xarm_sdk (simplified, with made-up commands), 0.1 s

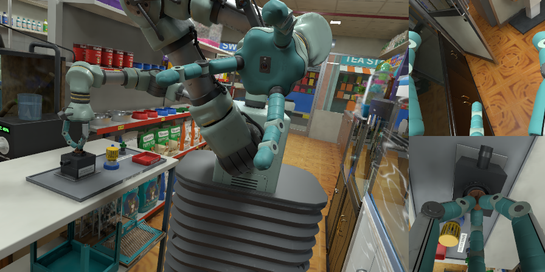R 597 -8 122, 0 0 -100, 86 -51 0, 6, tips 0 -10 146, 10 6 146, -10 6 146. L 68 552 418, 37 87 -34, 92 -39 0, 142, tips 0 82 147, 71 -41 147, -71 -41 147. Base. Camera 49 831 433, 13 -96 -23, -98 -17 14
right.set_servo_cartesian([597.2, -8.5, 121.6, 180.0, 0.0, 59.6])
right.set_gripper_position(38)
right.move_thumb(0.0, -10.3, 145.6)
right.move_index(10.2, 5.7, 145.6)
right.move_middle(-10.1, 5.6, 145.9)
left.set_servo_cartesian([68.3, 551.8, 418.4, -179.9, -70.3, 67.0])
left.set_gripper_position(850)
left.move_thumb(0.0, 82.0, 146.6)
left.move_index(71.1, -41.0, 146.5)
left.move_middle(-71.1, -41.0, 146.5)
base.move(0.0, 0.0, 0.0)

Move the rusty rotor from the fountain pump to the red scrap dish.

right.set_servo_cartesian([595.3, -11.2, 163.3, 179.9, 0.0, 59.6])
right.set_gripper_position(0)
right.move_thumb(0.0, 0.7, 139.6)
right.move_index(-2.8, -1.3, 137.5)
right.move_middle(5.0, -3.3, 136.8)
left.set_servo_cartesian([67.9, 552.0, 418.4, -179.9, -70.3, 67.0])
